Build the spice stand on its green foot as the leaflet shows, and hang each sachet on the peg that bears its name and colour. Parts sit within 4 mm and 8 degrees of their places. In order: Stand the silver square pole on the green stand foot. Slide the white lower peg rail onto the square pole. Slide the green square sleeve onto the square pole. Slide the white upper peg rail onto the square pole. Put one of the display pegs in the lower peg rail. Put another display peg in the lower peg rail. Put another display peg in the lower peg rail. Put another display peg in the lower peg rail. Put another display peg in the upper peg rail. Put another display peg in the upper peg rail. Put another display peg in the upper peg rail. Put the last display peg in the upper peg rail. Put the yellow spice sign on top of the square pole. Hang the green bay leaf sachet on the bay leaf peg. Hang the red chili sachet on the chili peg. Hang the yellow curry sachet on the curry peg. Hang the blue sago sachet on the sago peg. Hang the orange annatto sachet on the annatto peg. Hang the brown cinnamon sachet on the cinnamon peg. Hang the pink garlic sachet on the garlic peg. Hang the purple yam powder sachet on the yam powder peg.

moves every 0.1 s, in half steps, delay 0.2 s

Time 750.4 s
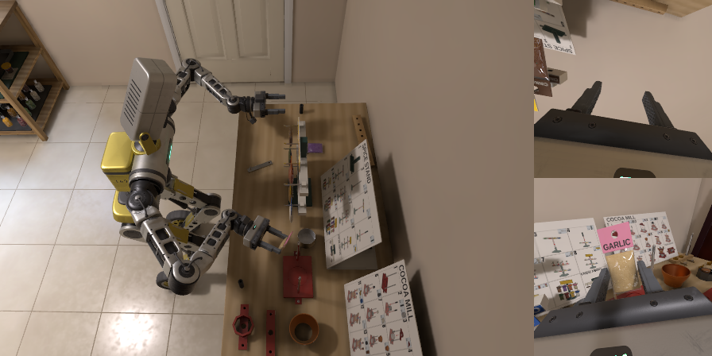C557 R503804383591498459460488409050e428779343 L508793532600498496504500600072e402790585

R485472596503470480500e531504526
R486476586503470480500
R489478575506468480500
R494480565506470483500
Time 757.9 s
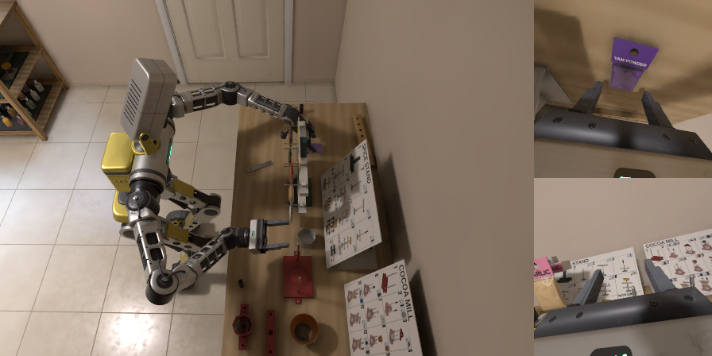C557 R506791382596474497497500400073e410777333 L541843514550587498505500600068e449791547

L500522500500500500497
L500512500
L500504500500500500497
hold
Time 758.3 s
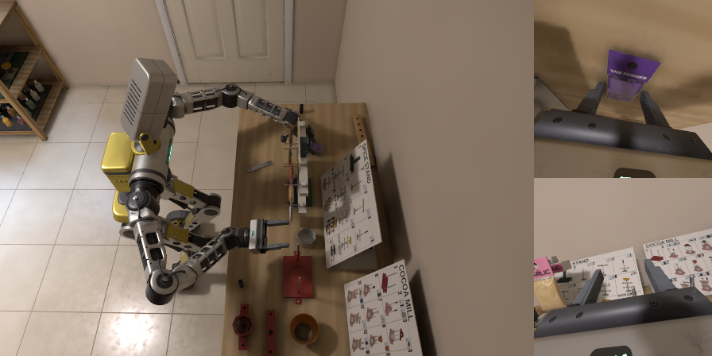C557 R506791382596474497497500400073e410777333 L541849514550587498505500600063e449794546

L499500499500500500497
hold
L500500500500500500497
hold
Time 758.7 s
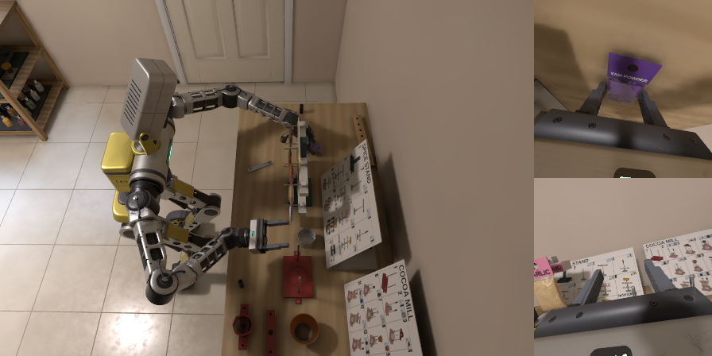C557 R506791382596474497497500400073e410777333 L541849514550587498505500600058e449794546

hold
L500500500500500500497
hold
hold
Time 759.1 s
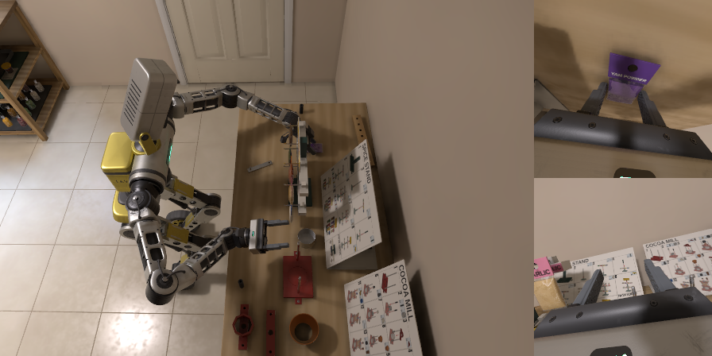C557 R506791382596474497497500400073e410777333 L541849514550587498505500600055e449794546

L500500500500500500497
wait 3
L500490500500500500497
L500478500500500500496
L500464500500500500508
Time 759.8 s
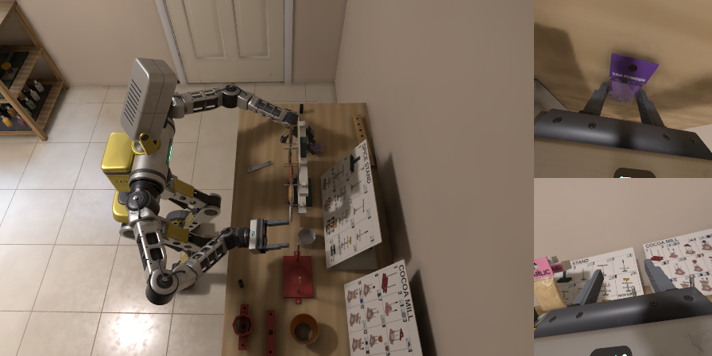C557 R506791382596474497497500400073e410777333 L541849514550587498505500600051e449794546

L499456501499500499508
L494462506497504494500e490480527
L486472511496508490500
L477480517495508486500
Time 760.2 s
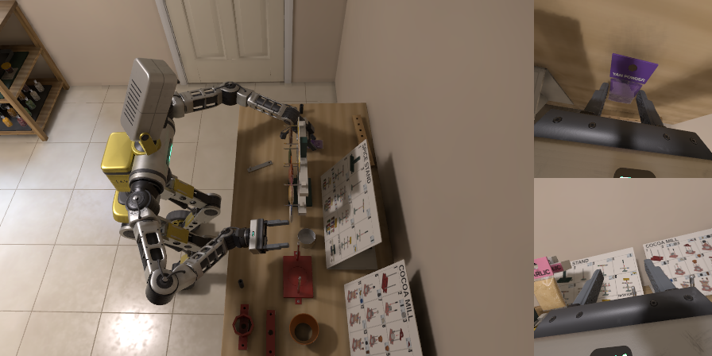C557 R507791382596474497497500400073e410777333 L541840514552586497506500600050e448790549

L474484520493506484500
L477490514494504489500
L484494510497500494500
L493496504499500496500
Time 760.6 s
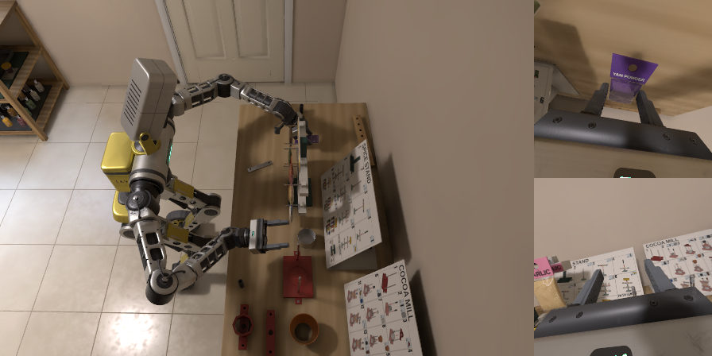C557 R506791382596474497497500400073e410777333 L535836518560580490511504599049e440790560

hold
hold
hold
L487500507
L474498517503502500500
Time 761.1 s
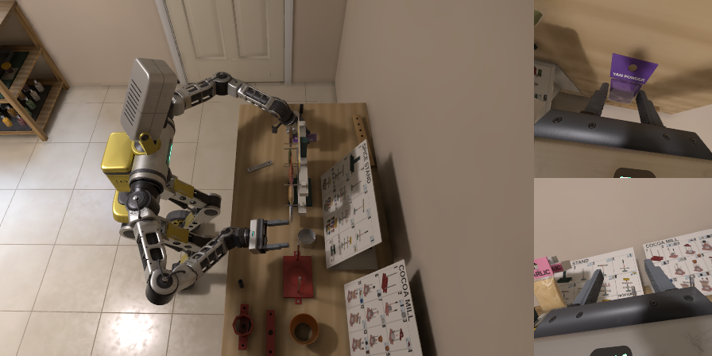C557 R507791382596474497497500400073e410777333 L534836518561578490511504599049e439790562

L462490524509510497500
L453480524516518496500
L455472519521524493500
L463466514523528492500
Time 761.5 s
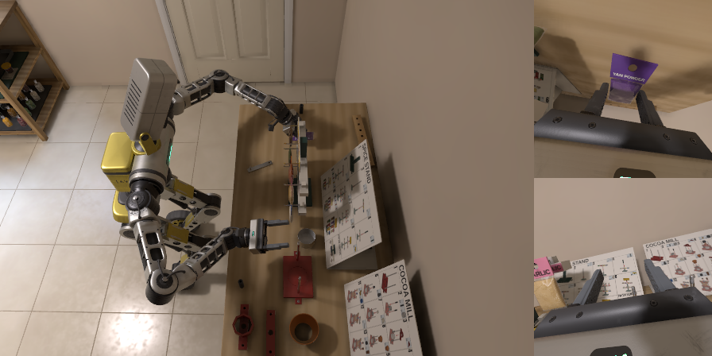C557 R507791382596474497497500400073e410777333 L528834522562578491516499599049e433789569

L470466510524528493500
L474466508524526493500
L476466507524526493500
L474462505524528493500
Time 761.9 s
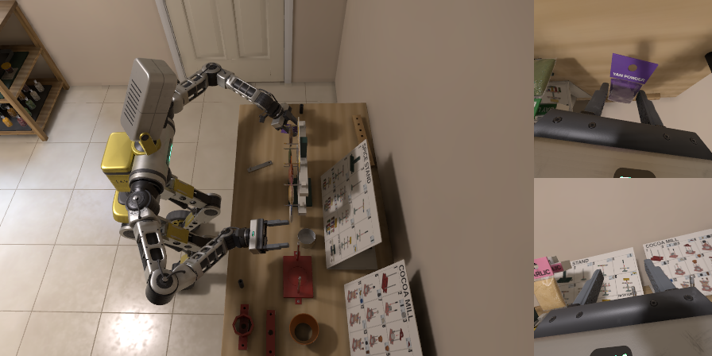C557 R506791382596474497497500400073e410777333 L520827525565576491535480591049e426785575

L476462504526528492500
L479462504526526492500
L479462504524526493500
L479460504524526493500
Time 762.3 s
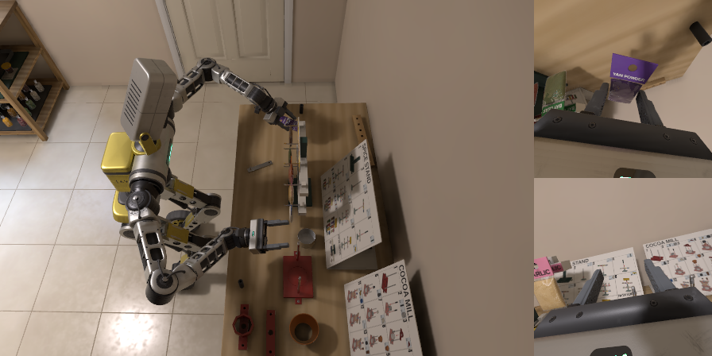C557 R506791382596474497497500400073e410777333 L514819526567573492551461576049e422781578

L479460501527526493500e486476511
L479460501527524493500
L480460500526524492500
L482460501526526492500
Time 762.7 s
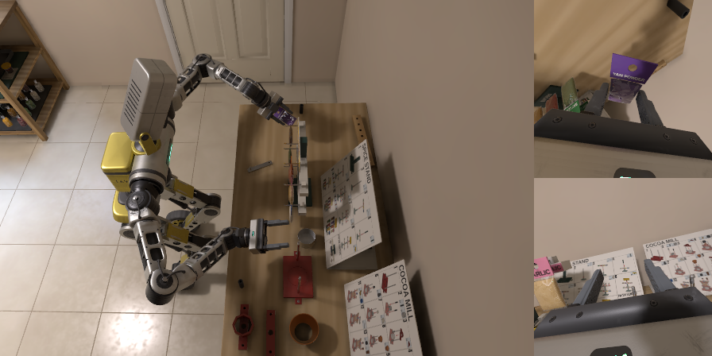C557 R507791382596474497497500400073e410777333 L510810527570571493562445555050e418777580

L480460500527526493500
L479460498527524493500
L479460496527524493500
L480460494527524493500
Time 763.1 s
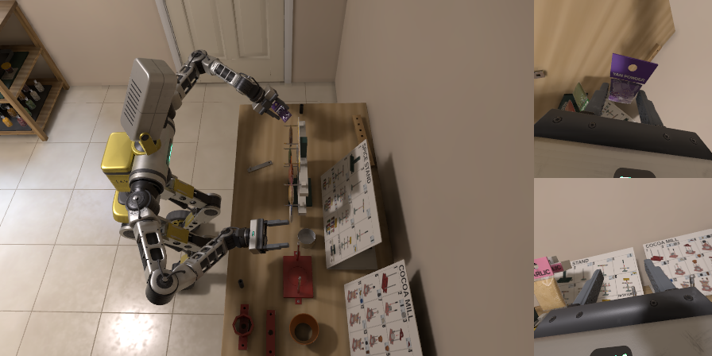C557 R506791382596474497497500400073e410777333 L505801527573568493567432530050e415775582

L480462491528524495500
L480464486528524495500
L480466480528522492500
L480470474528522492500
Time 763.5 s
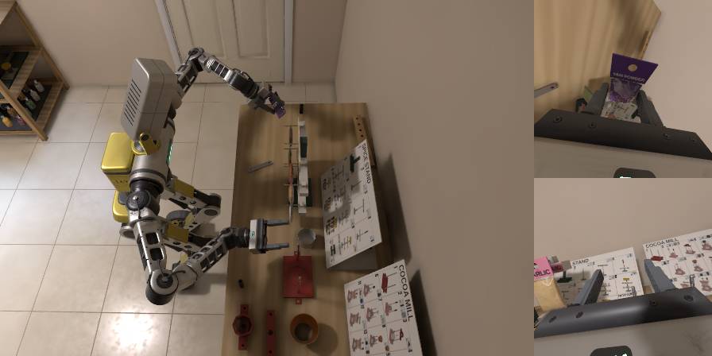C557 R506791382596474497497500400073e410777333 L500792525575566494566425502050e414772582

L483480466528522495500
L489492460528522495500
L493502459530522493500
L498510458530524493500
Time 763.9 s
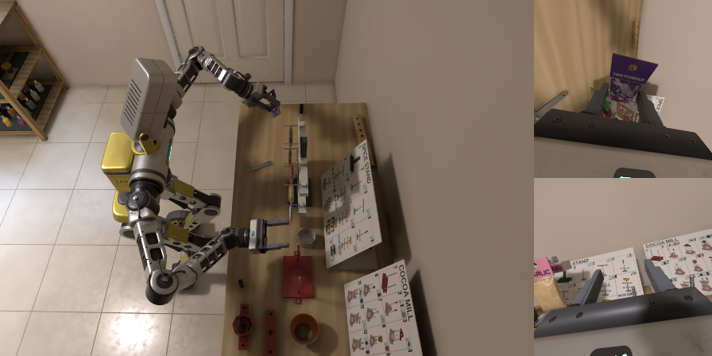C557 R506791382596474497497500400073e410777333 L496787519577563495560425474050e417770580

L502516459528522495500
L502518459528522495500
L502516459530522493500e530490479
L502516459530520493500e533486474
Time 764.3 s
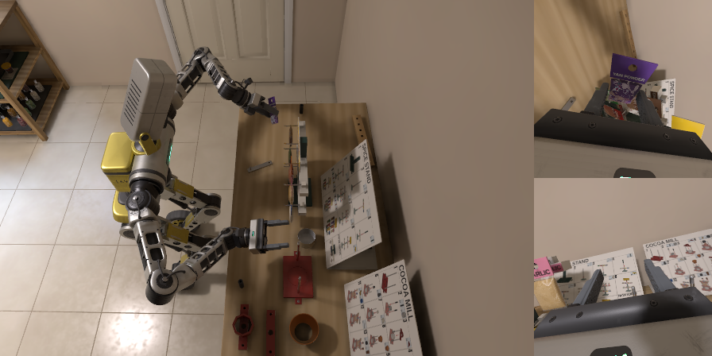C557 R507791382596474497497500400073e410777333 L496789510579561496550431447050e424769576

L503514458530520493500
L503512458531522495500
L500508458531520495500
L500508458530520493500
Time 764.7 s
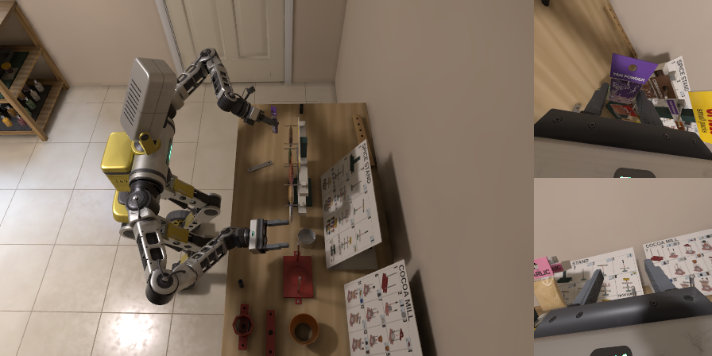C557 R506791382596474497497500400073e410776333 L497792501582558497538442428050e430767572

L502506456530520493500
L502504456531520495500
L502502456531518495500
L503498455531518495500
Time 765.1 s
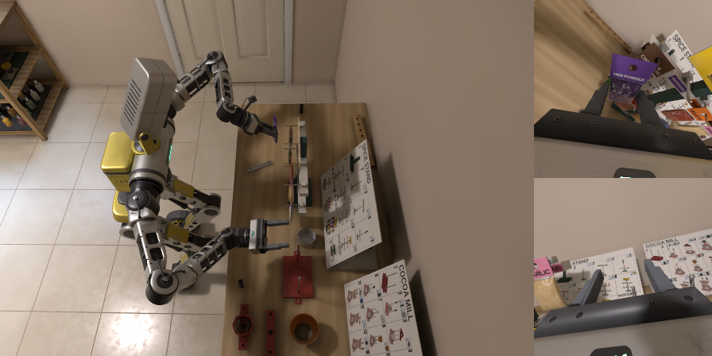C557 R507791382596474497497500400073e410776333 L497794491584554497521463410050e439764562

L502496453531518495500
L503496449531518495500
L506498441528516495500
L512496435523514497500
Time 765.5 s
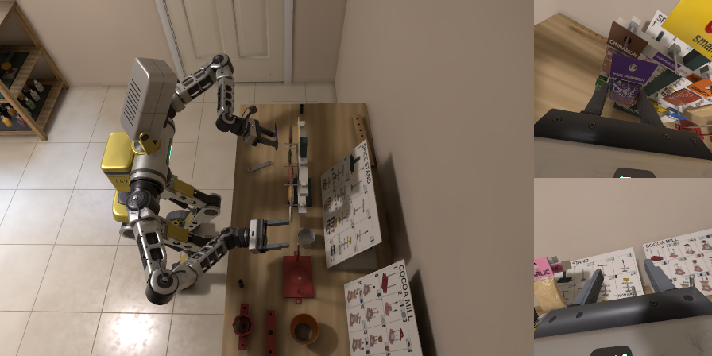C557 R507791382596474497497500400073e410776333 L498794482585552498508483402049e444761555

L516498451513508499500
L519500473
L511502489
L504500496
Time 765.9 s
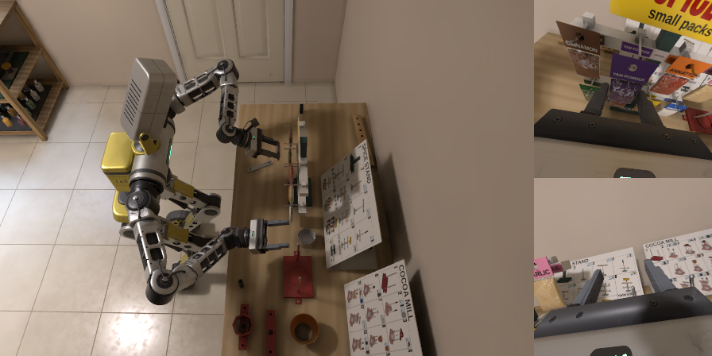C557 R506791382596474497497500400073e410776333 L501793469587550499498500400049e450758541

hold
hold
L506500500500502497500e497494500
L513500499500502494500
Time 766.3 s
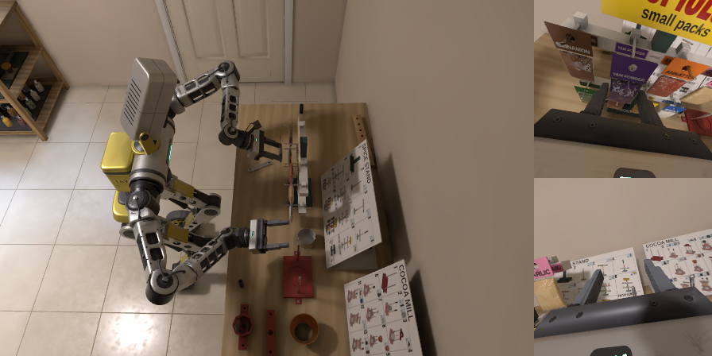C557 R506791382596474497497500400073e410776333 L502793468587550498498500400049e450758540

L520500500500502494500
L525504500
L528504500
L525506497
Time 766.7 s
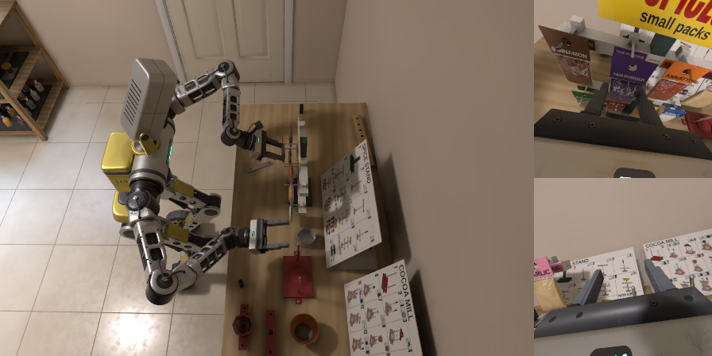C557 R506791382596474497497500400073e410777333 L506794468588547497497500400049e450758540

L521504499
L518500499
L511498500
L503500500
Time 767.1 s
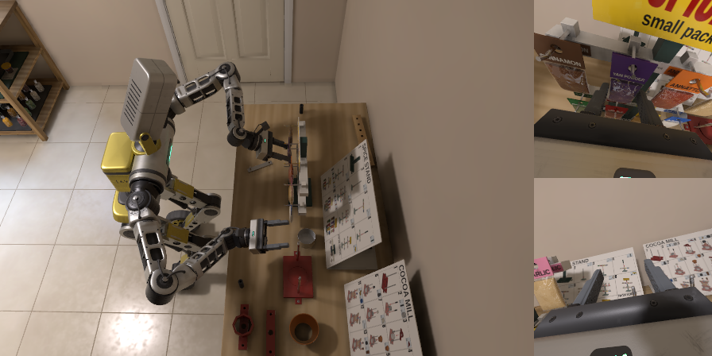C557 R506791382596474497497500400073e410777333 L511794467588547497497500400049e451759540

hold
hold
L503502500
L506506500
L503508500
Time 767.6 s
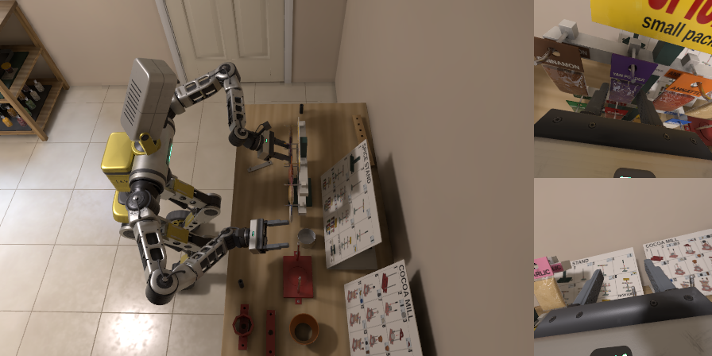C557 R506791382596474497497500400073e410777333 L512795467588547497497500400049e451759540

L500506500500500500523
L500504500
hold
hold
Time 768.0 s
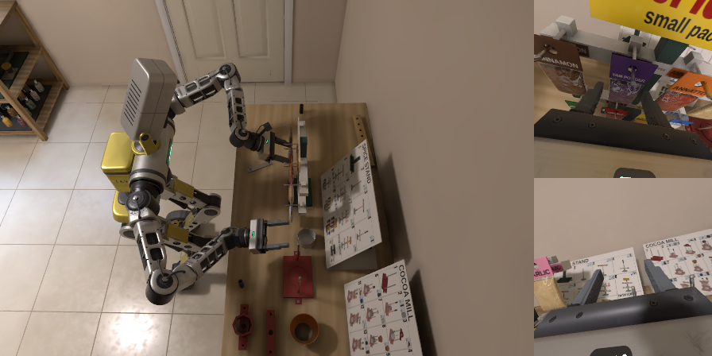C557 R506791382596474497497500400073e410777333 L512796467588547497497500400072e451760540

hold
hold
hold
hold
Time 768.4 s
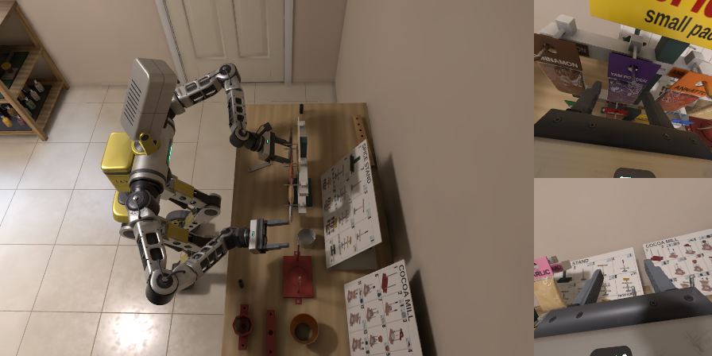C557 R506791382596474497497500400073e410777333 L512796467588547497497500400072e451760540

L489494500
L475486500
L455474502
L441466508
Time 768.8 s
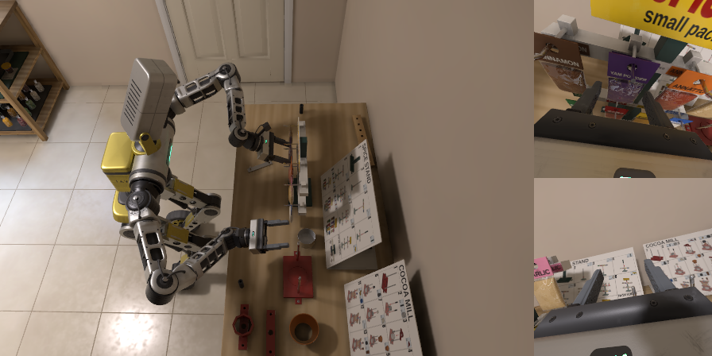C557 R507791382596474497497500400073e410777333 L509795467588547497497500400072e451759540

L445466521
L460470533
L477476553
L488476571
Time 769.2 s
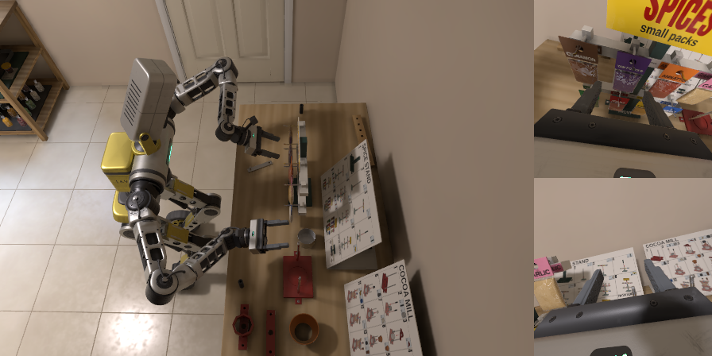C557 R506791382596474497497500400073e410777333 L499788470588547497497500400072e449756543

L491478579
L491478576
L494484556
L498490535
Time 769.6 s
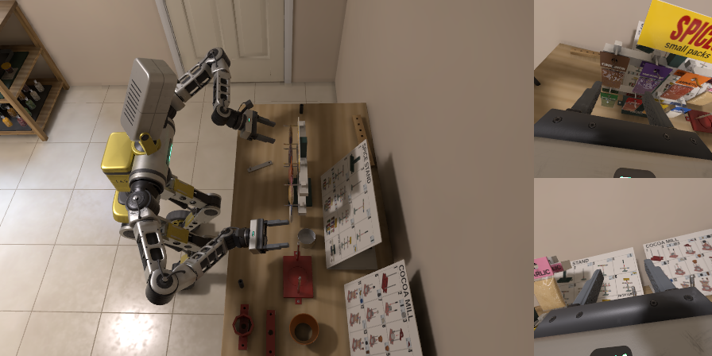C557 R506791382596474497497500400073e410777333 L496783486588547497497500400072e440755557

L501494516
hold
L500500500
hold
